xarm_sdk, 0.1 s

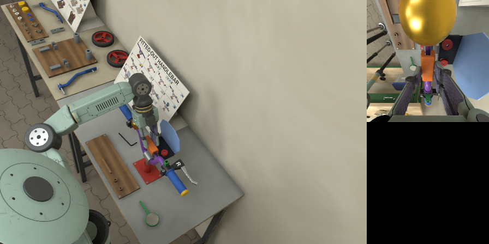R 583 235 219, 0 -38 -93, 100 0 0, 27. Base. Camera 168 -351 1263, 44 45 -78, 82 -56 14
arm.set_servo_cartesian([583.1, 234.9, 218.9, 180.0, 22.2, 90.1])
arm.set_gripper_position(193)
base.move(0.0, 0.0, 0.0)

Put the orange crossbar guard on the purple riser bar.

arm.set_servo_cartesian([583.1, 235.1, 212.8, 180.0, 22.2, 90.1])
arm.set_gripper_position(2)
